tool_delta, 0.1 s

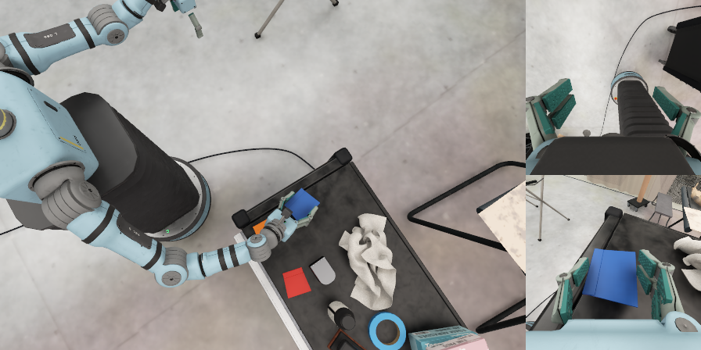R 128 1028 107, 60 53 59, 76 -15 -64, 78. L -246 936 714, 0 100 0, 57 0 -82, 120. Camera 2053, 0 98 19, 100 0 0

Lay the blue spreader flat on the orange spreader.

R472491457512502494492 L500500500500500500500
